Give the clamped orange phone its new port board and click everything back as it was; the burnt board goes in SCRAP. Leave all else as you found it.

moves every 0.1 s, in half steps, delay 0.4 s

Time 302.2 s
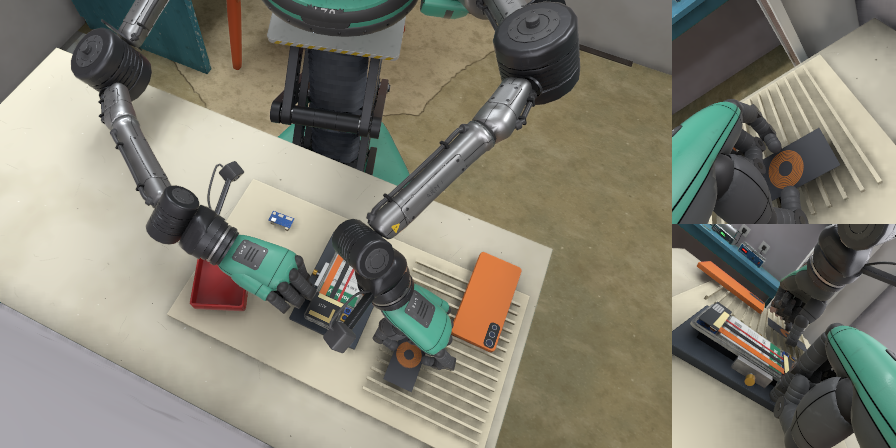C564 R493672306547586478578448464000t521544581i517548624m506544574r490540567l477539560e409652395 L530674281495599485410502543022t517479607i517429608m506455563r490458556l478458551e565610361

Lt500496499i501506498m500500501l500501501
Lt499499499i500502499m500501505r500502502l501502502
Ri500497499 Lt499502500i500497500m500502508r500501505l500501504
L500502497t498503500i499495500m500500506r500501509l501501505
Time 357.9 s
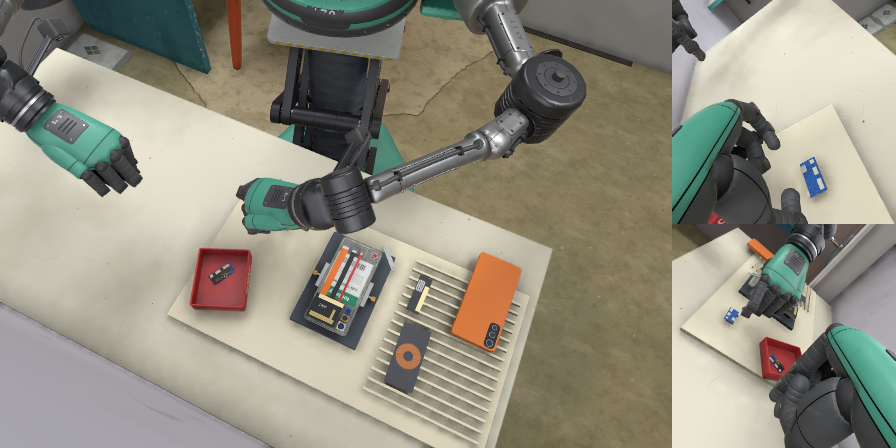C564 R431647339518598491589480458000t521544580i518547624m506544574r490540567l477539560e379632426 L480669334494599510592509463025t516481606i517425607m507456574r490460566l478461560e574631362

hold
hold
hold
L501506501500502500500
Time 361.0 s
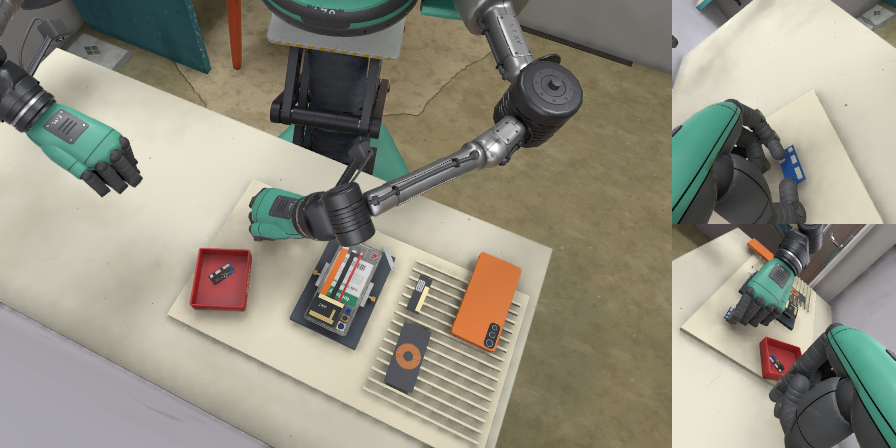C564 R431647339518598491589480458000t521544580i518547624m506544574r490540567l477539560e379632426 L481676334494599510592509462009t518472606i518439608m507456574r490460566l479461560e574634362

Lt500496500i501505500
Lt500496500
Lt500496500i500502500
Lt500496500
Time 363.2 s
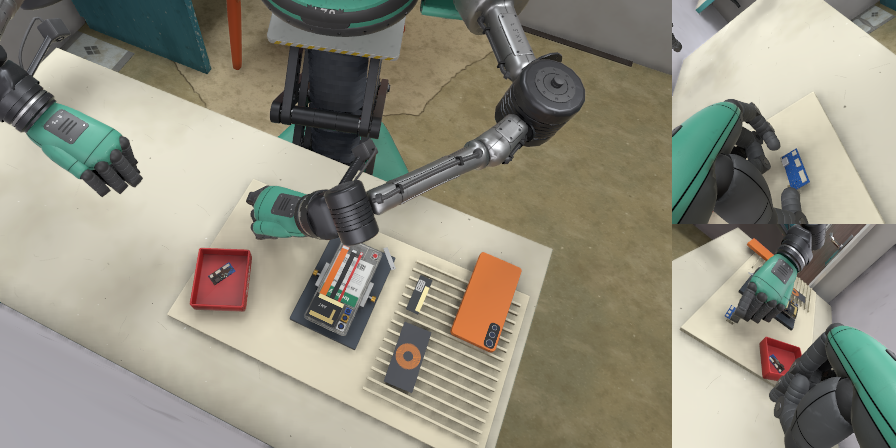C564 R431647339518598491589480458000t521544580i518547624m506544574r490540567l477539560e379632426 L482674334494599510592509461026t517481607i516425608m507456574r490460566l479461560e575633362

L497512500
L497514500
L499510501
L500506500
hold
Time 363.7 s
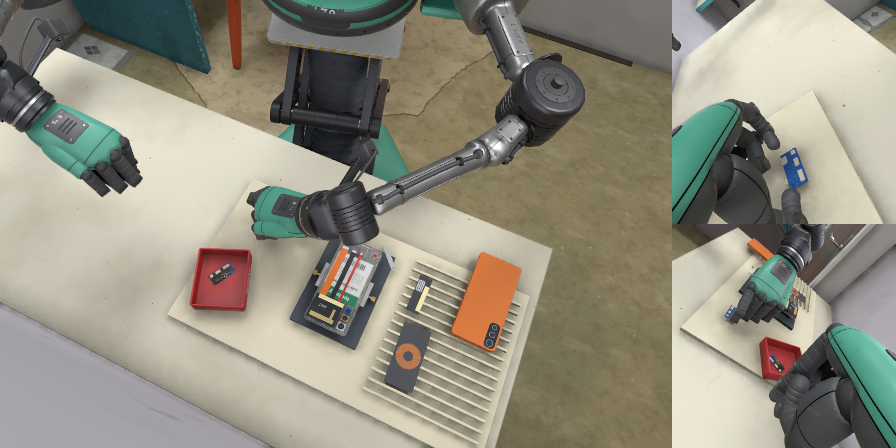C564 R431647339518598491589480458000t521544580i518547624m506544574r490540567l477539560e379632426 L482675334494599511592509461026t516481607i516425608m507456574r490460566l479461560e575634362

hold
hold
hold
L501498501
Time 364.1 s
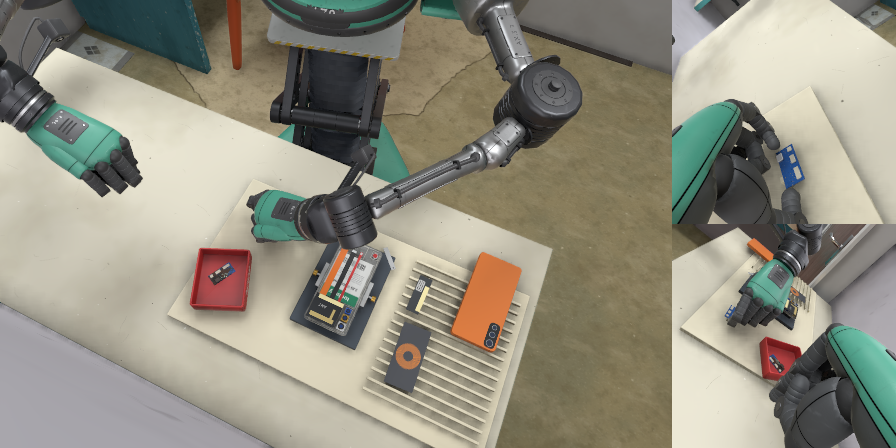C564 R431647339518598491589480458000t521544580i518547624m506544574r490540567l477539560e379632426 L482677334495599511592509461026t516481607i516425608m507456574r490460566l479461560e575635362

hold
hold
L500498500
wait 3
Lt500495500i500505500
hold
Li501505500
Li501505500
Li500505500
Lt500502500i500501500
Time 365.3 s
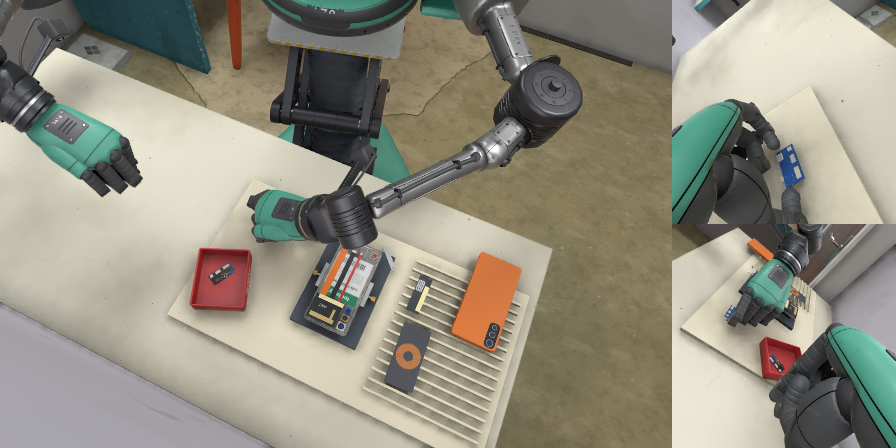C564 R431647339518598491589480458000t521544580i518547624m506544574r490540567l477539560e379632426 L482677334494599510592509461022t516479607i517428608m507456574r490460566l479461560e575635362

Lt500501499m500500499r500500499l500500499
Lt500498499i500501499m500500498l500500498
Lr500500498
Li500502500m500500498
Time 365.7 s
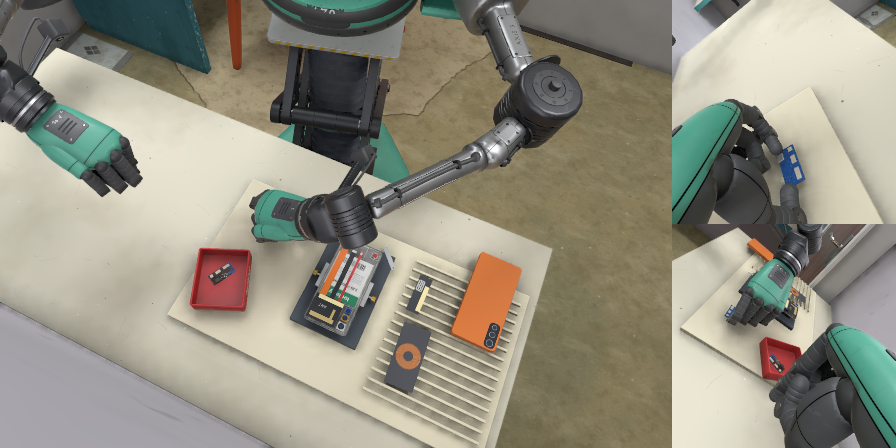C564 R431647339518598491589480458000t521544580i518547624m506544574r490540567l477539560e379632426 L482676334494599510592509461018t516478607i517433608m507456574r490460566l479461560e575635362

hold
hold
hold
L500498500
hold
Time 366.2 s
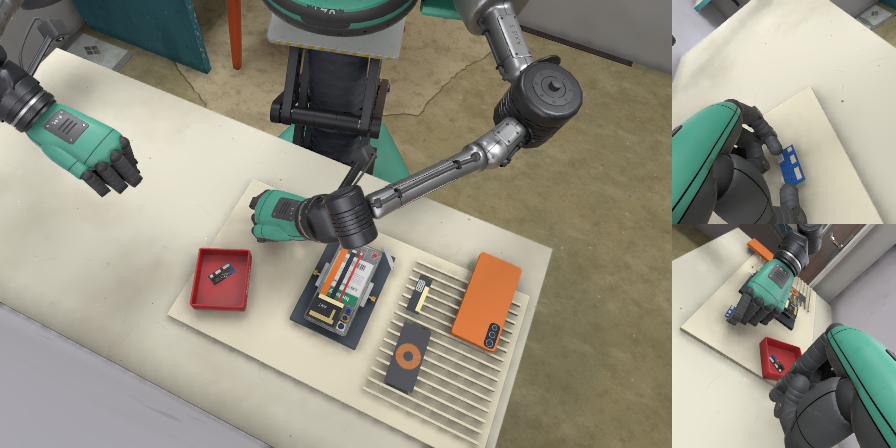C564 R431647339518598491589480458000t521544580i518547624m506544574r490540567l477539560e379632426 L482676334494599510592509461018t517477607i517432608m507456571r490460564l478461558e575635362

L499496501
hold
hold
hold
Lt500497499i501505498m500500499r500499499l501500499
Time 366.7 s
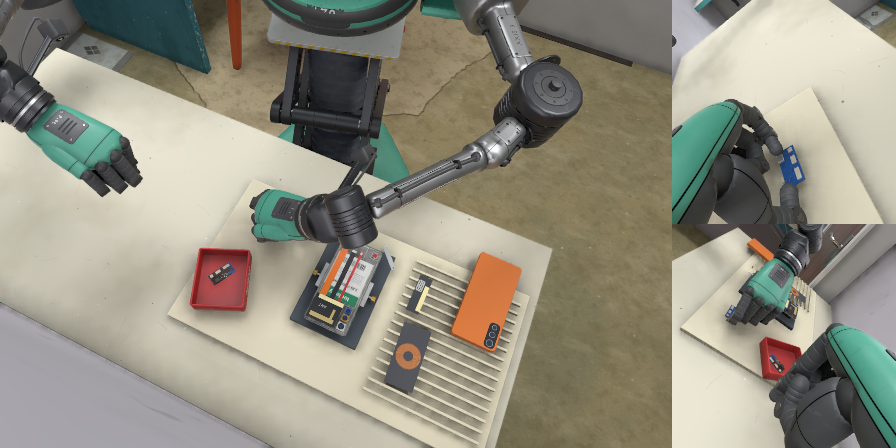C564 R431647339518598491589480458000t521544580i518547624m506544574r490540567l477539560e379632426 L482676334494599511592509461017t517477606i517432608m507456571r490460564l478461558e575635362

L501498501m500500497r500500497l501499498
L501494501r500500497l501499498
L501488499m500500497r500500497l500500498
L501484499m500500497r500499497l500500498
L500484500
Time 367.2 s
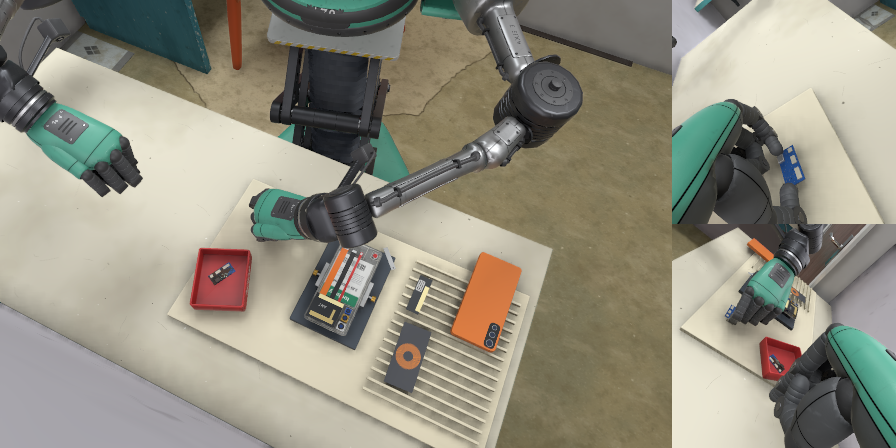C564 R431647339518598491589480458000t521544580i518547624m506544574r490540567l477539560e379632426 L482676334494599510592509461017t517476607i517432608m507456571r490460563l479461557e575634362

L499488501m500499498r500499498l500499498
hold
hold
hold
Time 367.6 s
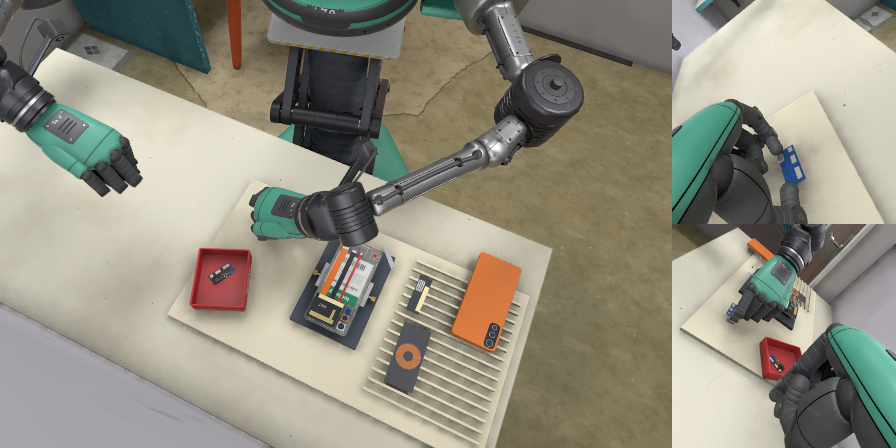C564 R431647339518598491589480458000t521544580i518547624m506544574r490540567l477539560e379632426 L482674334494599510592509461017t517476607i517432608m507456567r490459559l479460554e575633362

L501482501
L503464500
L509452497499496501500e510476502
L516456496499488501500e520474503
L517470497497470500500
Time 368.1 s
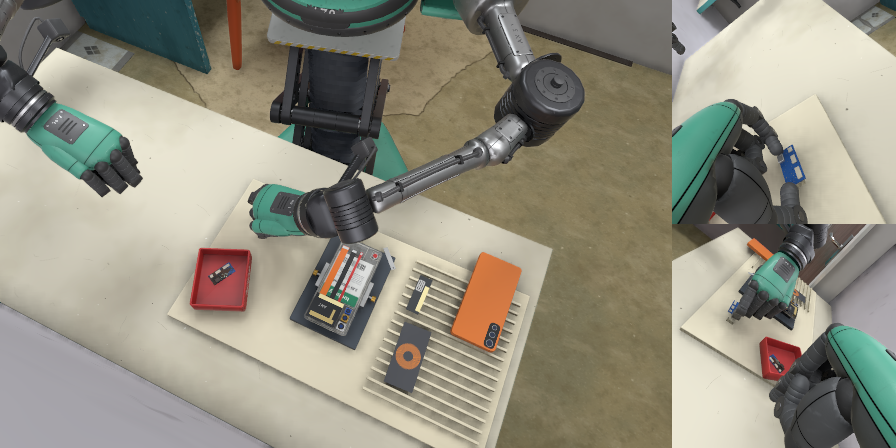C564 R431647339518598491589480458000t521544580i518547624m506544574r490540567l477539560e379632426 L482672334495599511592509461018t517476607i517432608m507455565r490459558l478459553e575633362

L516484499494450497500
L518492499492432497500
L521494499489422497500
L524496499489418497500e558460530
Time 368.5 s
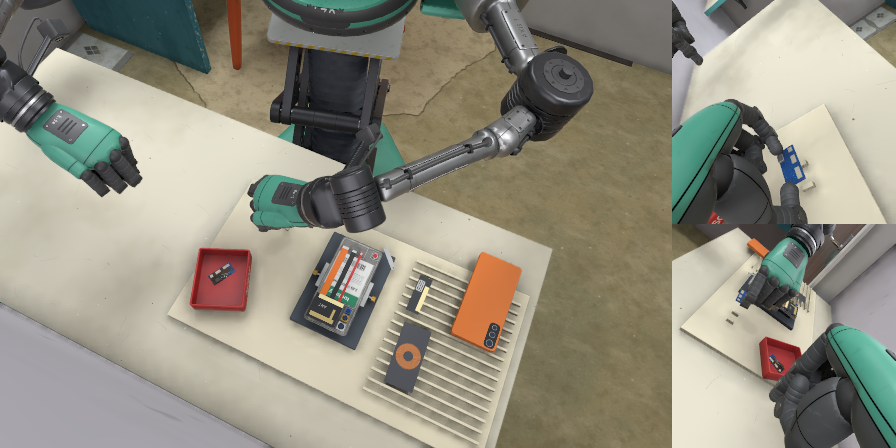C564 R431647339518598491589480458000t521544580i518547624m506544574r490540567l477539560e379632426 L484663333493599509595509471018t517476607i517432608m507455565r490459558l478459553e579628363

L525496498489416497500e542456526
L526498495489416497500
L526500495489416497500
L527500493489416497500
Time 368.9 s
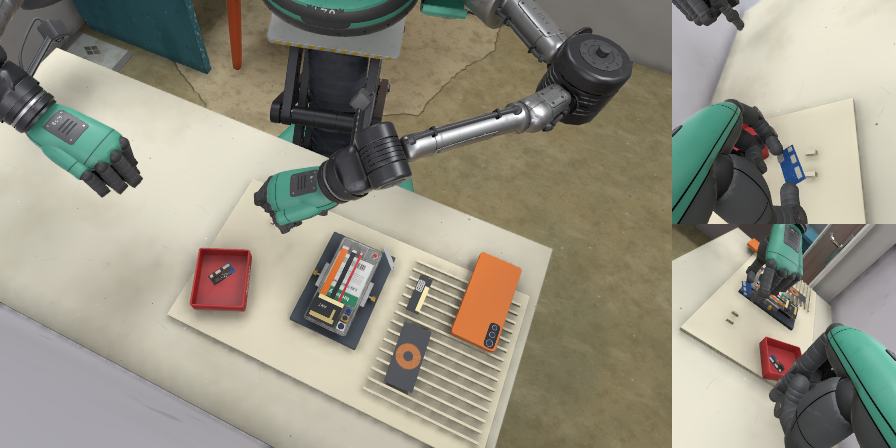C564 R431647339518598491589480458000t521544580i518547624m506544574r490540567l477539560e379632426 L488662333494600499599506515018t517476607i517432608m507455565r490459558l478459553e592622369

L526500492489414497500
L526500492492414491500e448476475
L524498490496414490500e432472471
L524498490499414487500e423476469
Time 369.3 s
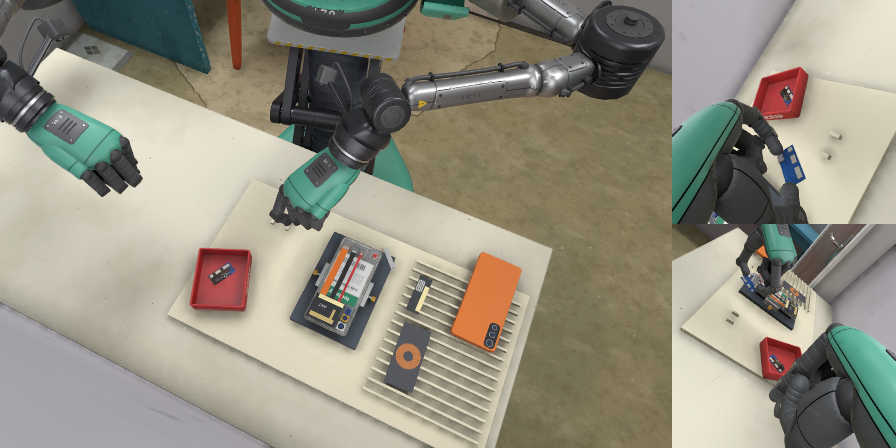C564 R431647339518598491589480458000t521544580i518547624m506544574r490540567l477539560e379632426 L494662331499599489574508567018t517476607i517432608m507455565r490459558l478459553e595617371

L526500489503414486500e416484471
L526502489504414485500e415480476
L524502490504416485500e412458488
L526502492504416485500e411442497
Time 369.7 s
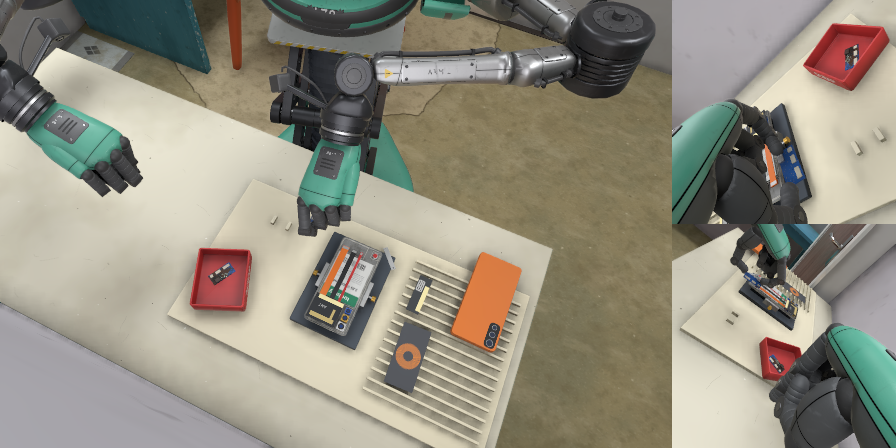C564 R431647339518598491589480458000t521544580i518547624m506544574r490540567l477539560e379632426 L499662330510599487524510597018t517476607i517432608m507455565r490459558l478459553e584612366

Re500504500 L526498492504414485500e409436507
L523500492504416485500e409446513
L519498490504422487500e421464513
L517504492503434489500e442498503
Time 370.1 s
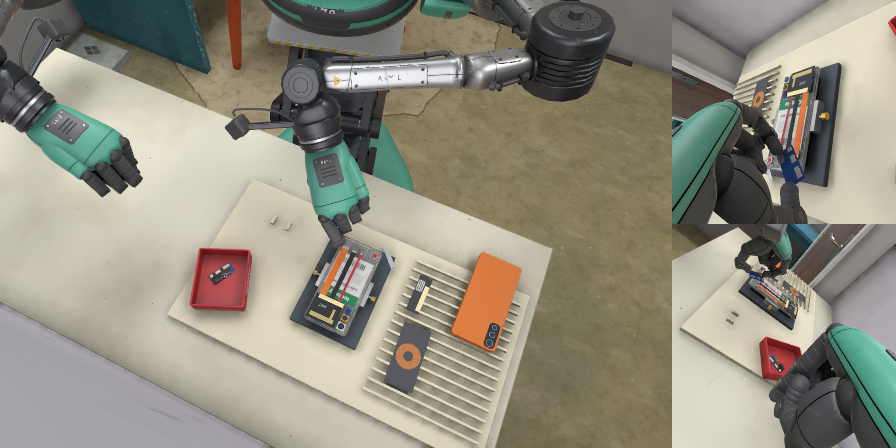C564 R431647339518598491589480458000t521544580i518547624m506544574r490540567l477539560e379632426 L505663328523597500466508594017t517476607i517432608m507455565r490459558l478459553e567605363

L516508493502450493500e463514497
L513518496501472496500
L511528500
L507524502
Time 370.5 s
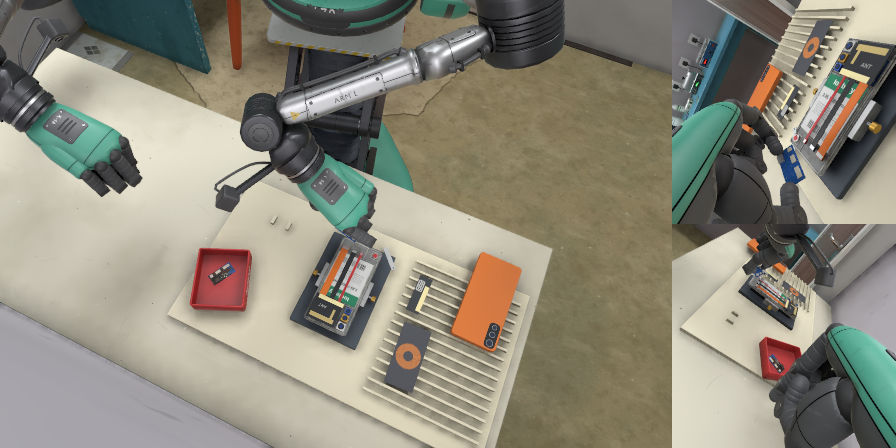C564 R431647339518598491589480458000t521544580i518547624m506544574r490540567l477539560e379632426 L510663327527595518421511560017t517476607i517432608m507455565r490459558l478459553e551598365

L503510500
hold
hold
L500502500494500500500
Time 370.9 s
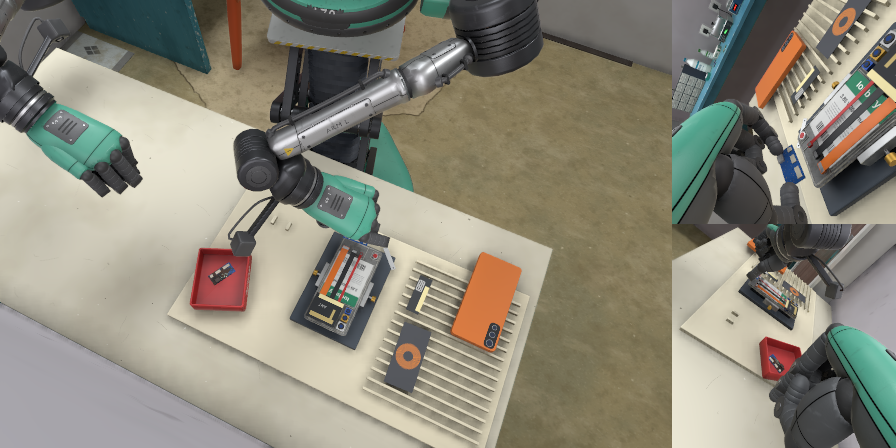C564 R431647339518598491589480458000t521544580i518547624m506544574r490540567l477539560e379632426 L512667326526594523412513546017t517476607i517432608m507455565r490459558l478459553e550601364

L501506501487500498500
L500508500
L499508499499500496500t498497499m500500499r499499499
L497508497
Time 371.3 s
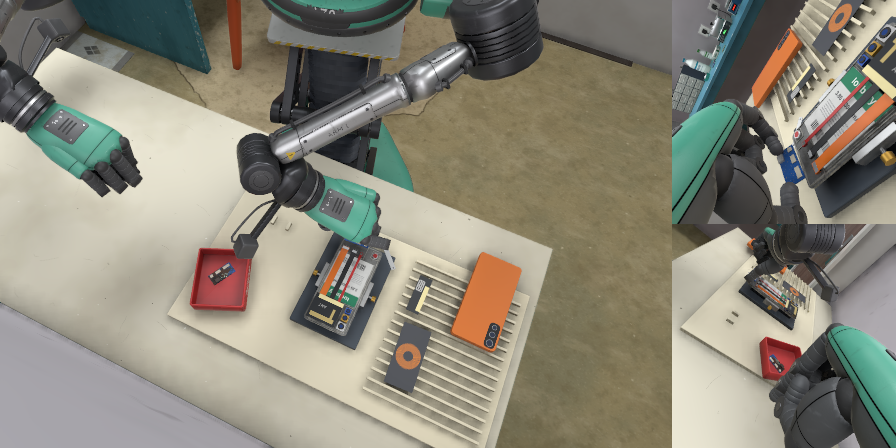C564 R431647339518598491589480458000t521544580i518547624m506544574r490540567l477539560e379632426 L512668326526594522412513546017t517476607i517432608m507455565r490459558l478459553e550601364

L499506499500500497500
L500504500
hold
hold
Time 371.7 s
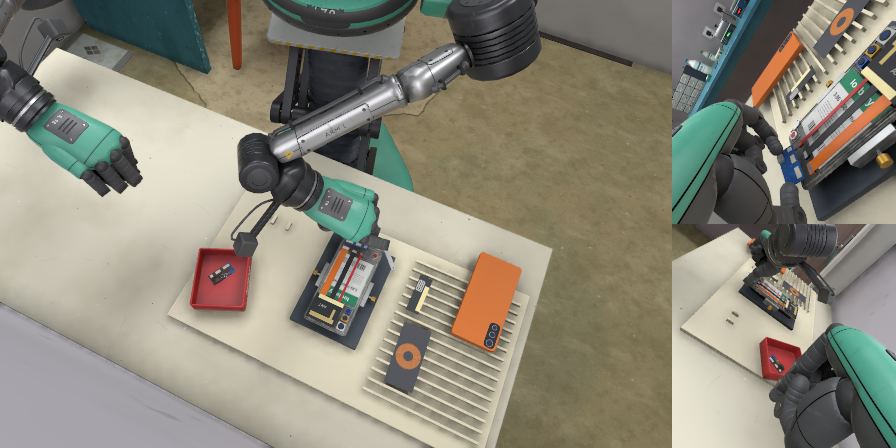C564 R431647339518598491589480458000t521544580i518547624m506544574r490540567l477539560e379632426 L512670326528594519412517545017t516476607i517432608m507455564r490458557l478459553e549602364

L500500500
hold
hold
L497498497506496497500
L493498496511494494500
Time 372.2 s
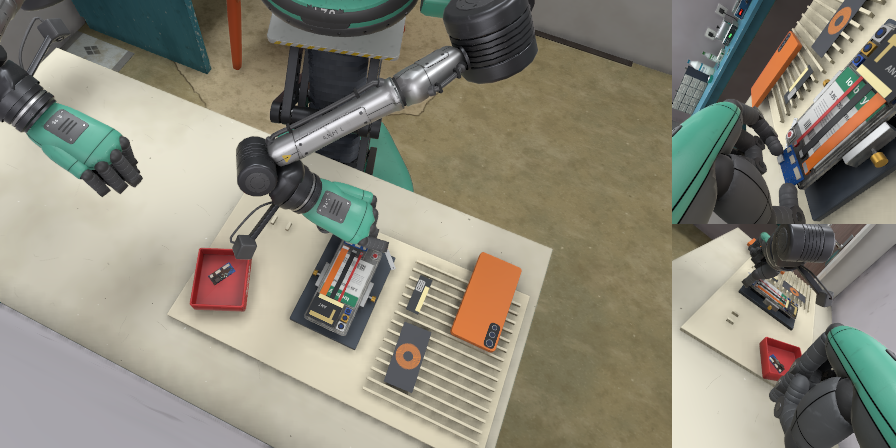C564 R431647339518598491589480458000t521544580i518547624m506544574r490540567l477539560e379632426 L512670325528594518412518545017t516476607i517432608m507455564r490458557l478459553e548602364

L493500496510496496500
L496500499504498501500
L499500499501500504500
L499500499501500504500
L499500499501500504500
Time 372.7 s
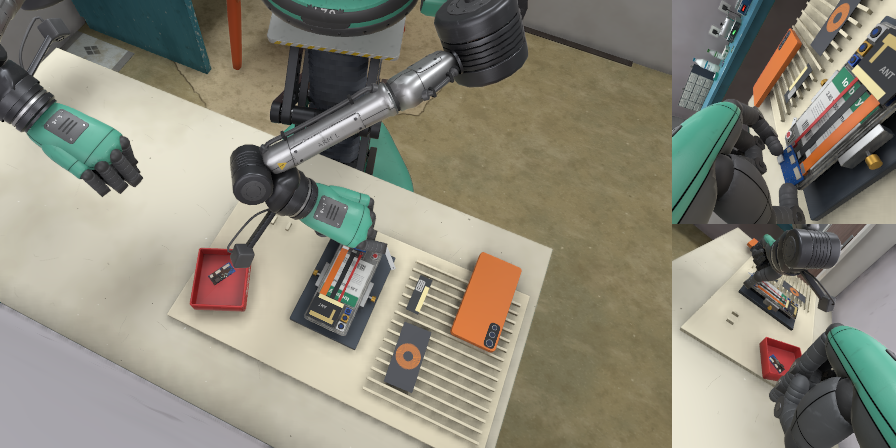C564 R431647339518598491589480458000t521544580i518547624m506544574r490540567l477539560e379632426 L511670325530592524412517544017t515476607i517432608m507455564r490458557l478459553e545604363

L499500499503500506500t502498498
L499500499503502506500
hold
L499500496500502503500
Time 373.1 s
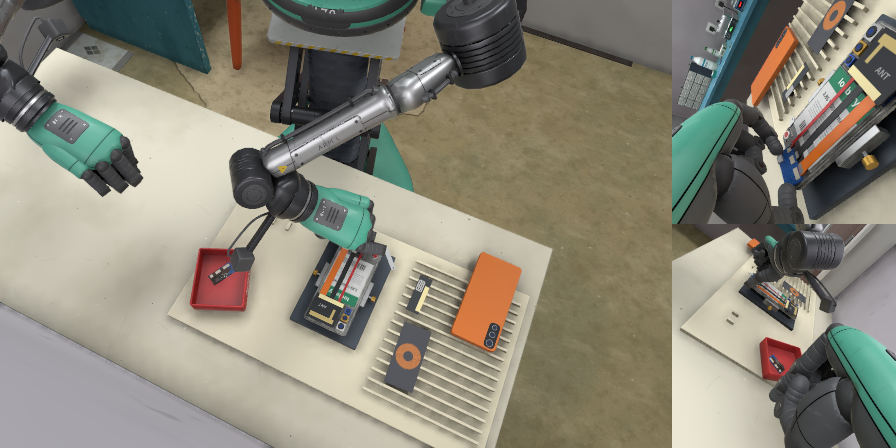C564 R431647339518598491589480458000t521544580i518547624m506544574r490540567l477539560e379632426 L511670325527593525411514543017t515476607i517432608m507455564r490458557l478459553e546604363

L499500496500500503500
L499500496501500504500
hold
L499500496501502504500
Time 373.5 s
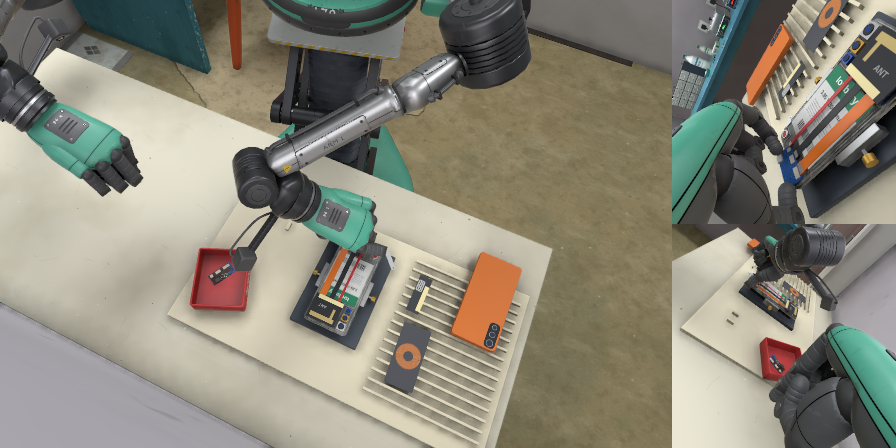C564 R431647339518598491589480458000t521544580i518547624m506544574r490540567l477539560e379632426 L511670325525593526411511545017t515475606i517432609m507455564r490458557l478459553e547604363

hold
L500500497500500503500
L500500497500500503500
L500500497501500504500
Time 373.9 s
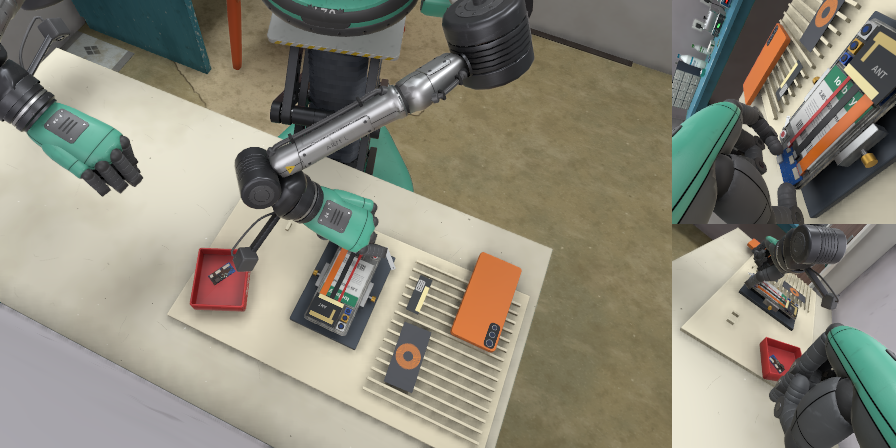C564 R431647339518598491589480458000t521544580i518547624m506544574r490540567l477539560e379632426 L511671325523593527411509545017t515475607i517432609m507455564r490458557l478459553e549604363

L500500497501500504500e501494501
L500498497494498508500
L501496499487498515500
L501496499488498517500
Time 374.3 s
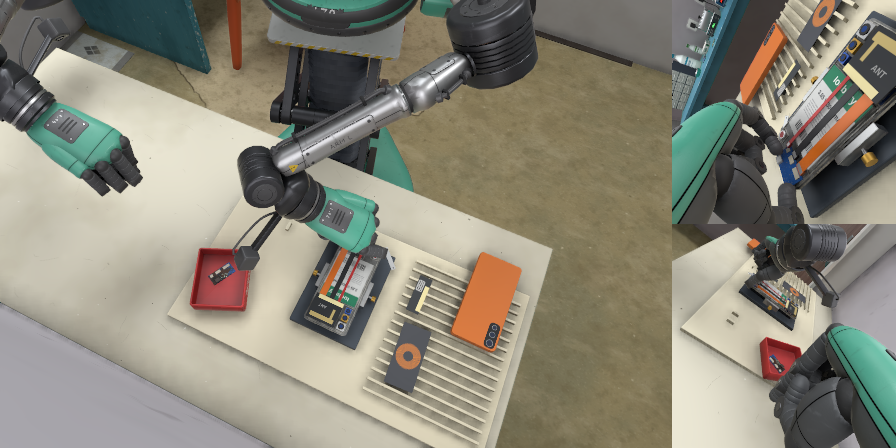C564 R431647339518598491589480458000t521544580i518547624m506544574r490540567l477539560e379632426 L511671325521594528411506546017t515475607i517432608m507455564r490458557l478459553e550604363

L501494499494498514500
L499496499497498508500
L497498500496498504500
L494500500496498501500
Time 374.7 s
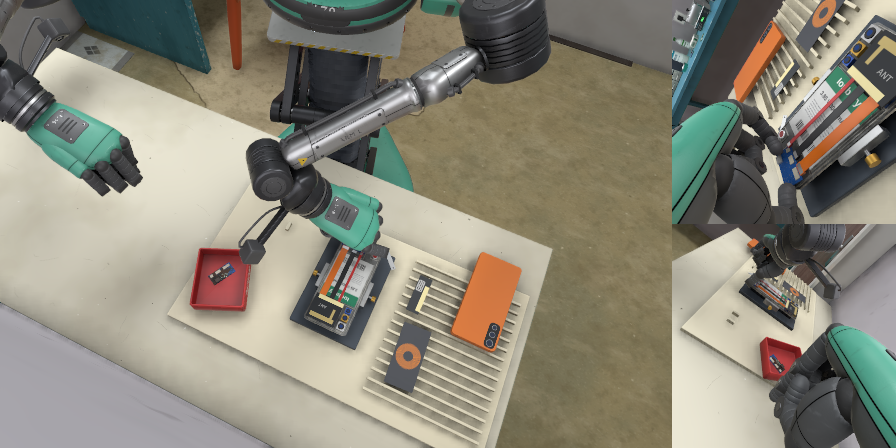C564 R431647339518598491589480458000t521544580i518547624m506544574r490540567l477539560e379632426 L511670325513597522411502545017t515476607i517432608m507455564r490458557l478459553e555602363

L493500501496498501500t503498499
L491500503
L493498501
L493500501
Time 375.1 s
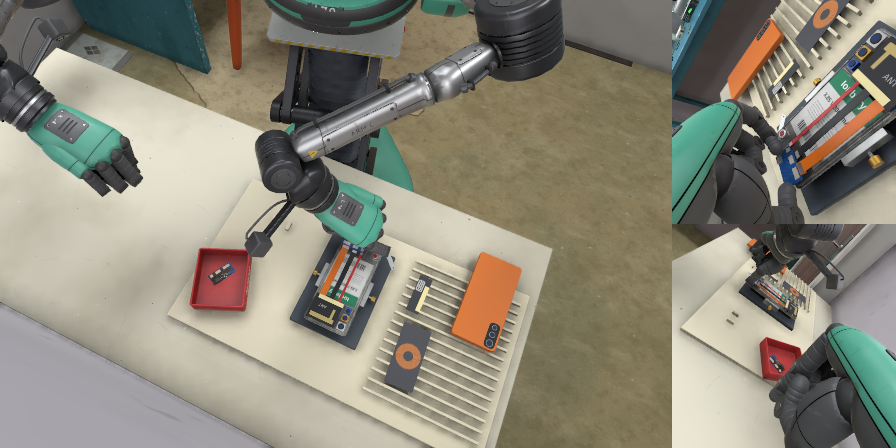C564 R431647339518598491589480458000t521544580i518547624m506544574r490540567l477539560e379632426 L511670325509598520410499544017t515475607i517432608m507455564r490458557l478459553e557601364

L493500501
hold
hold
hold
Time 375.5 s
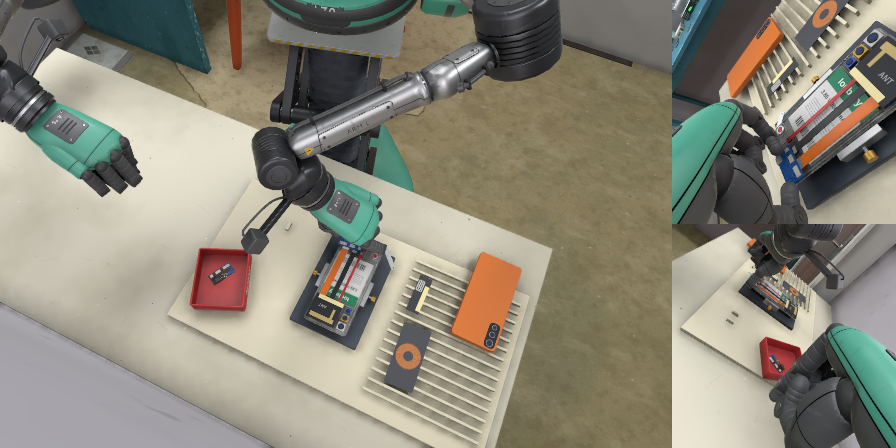C564 R431647339518598491589480458000t521544580i518547624m506544574r490540567l477539560e379632426 L509670325508598519410499544017t518476607i517432608m507455564r490458557l478459553e556601364

L501498501499506499500
L503498506494512500500
L504502507469514508500
L506504509445514515500e548468515
L506504509452514511500e531470515
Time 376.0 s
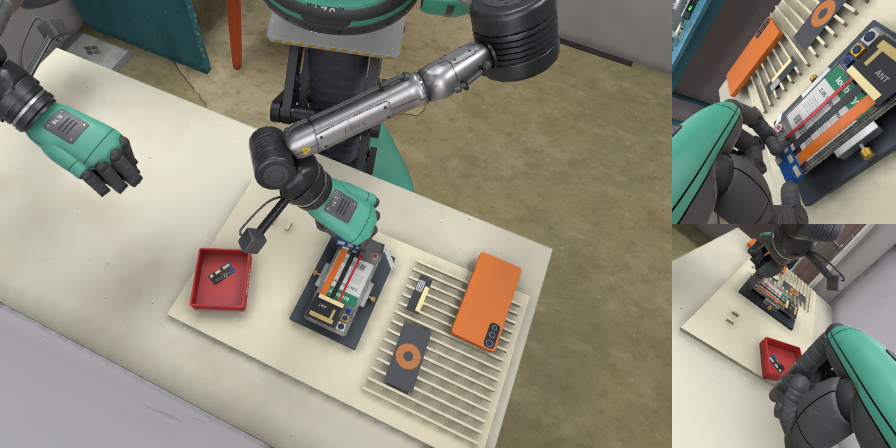C564 R431647339518598491589480458000t521544580i518547624m506544574r490540567l477539560e379632426 L509670325508598519410499544017t518476607i517432608m507455564r490458557l478459553e556601364

L503504506473512501500e510486507
L500504500489506497500t499498499
L499504499
L500502500500500497500
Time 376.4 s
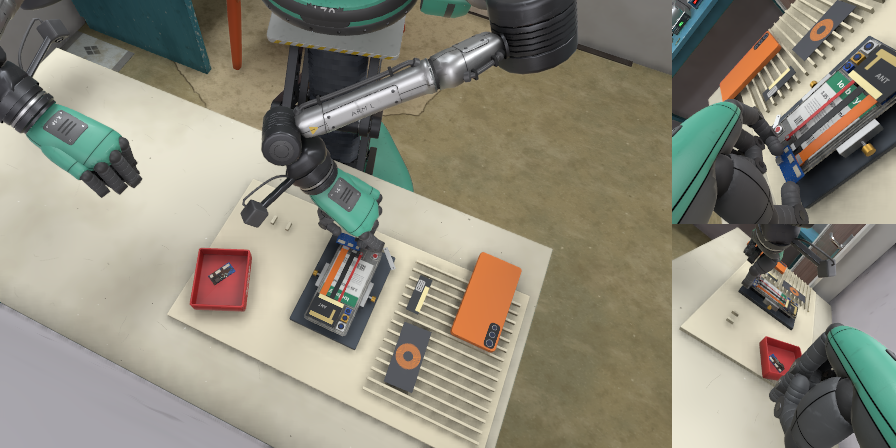C564 R431647339518598491589480458000t521544580i518547624m506544574r490540567l477539560e379632426 L509671326504600493415507552017t518476607i517432608m507455564r490458557l478459553e562596366

hold
hold
hold
Lt499498499i501504498
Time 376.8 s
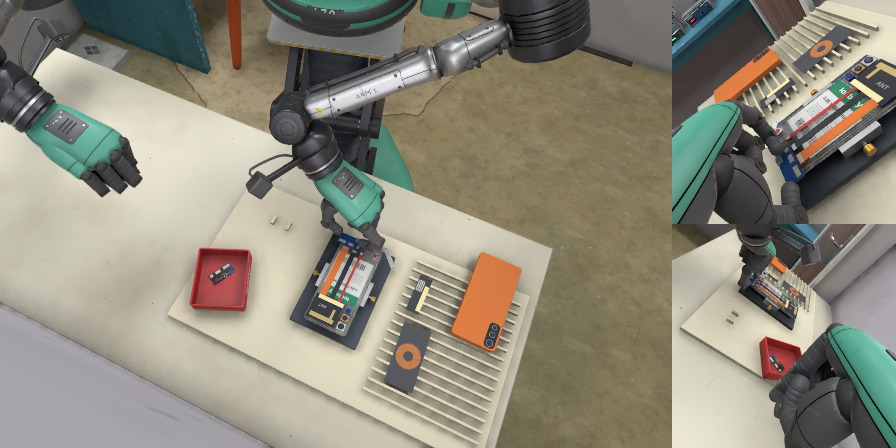C564 R431647339518598491589480458000t521544580i518547624m506544574r490540567l477539560e379632426 L509672325504599485417512555017t518476607i517432608m507455564r490458557l478459553e562596366

Lt499499500i500501500
Lt500501500i500499500
Lt500502500
Lt500503500i500498500
Lt499504500i499495500m500500502r500501501l500500501
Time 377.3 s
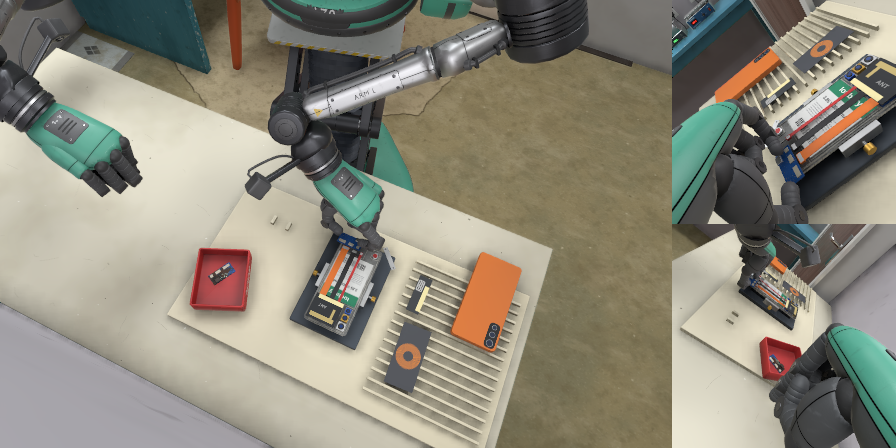C564 R431647339518598491589480458000t521544580i518547624m506544574r490540567l477539560e379632426 L510672326505599485417513555017t518476607i517432608m507455564r490458557l478459553e562596366

Lt499502500m500501505r500500502
L500498500m500501507r501503504l500500502
L500498500500498500500r500501505l501502503
L501498501501486501500i500500499m500500504l501502503
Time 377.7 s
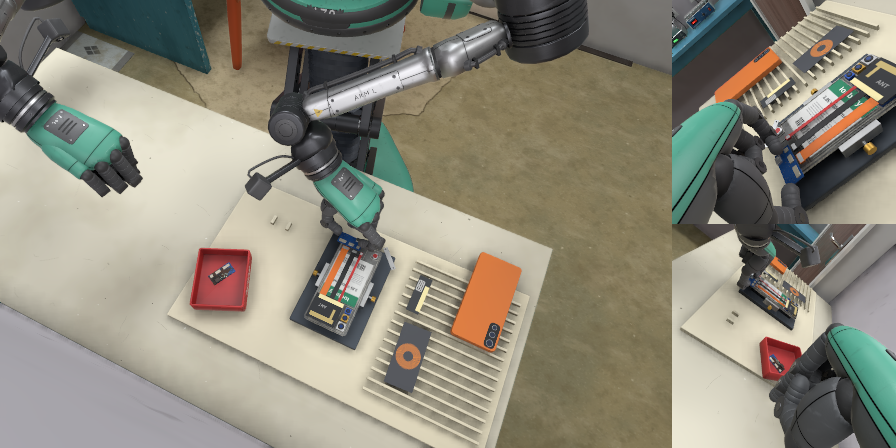C564 R431647339518598491589480458000t521544580i518547624m506544574r490540567l477539560e379632426 L510672326505599485417513555021t518478607i517431608m507455564r490458557l478459553e562596366

L503500503503474503500t500499499m500500503r500499503l500500503
L500500503503478503500r500500502l500500503
Lr500500502
Lr500500502
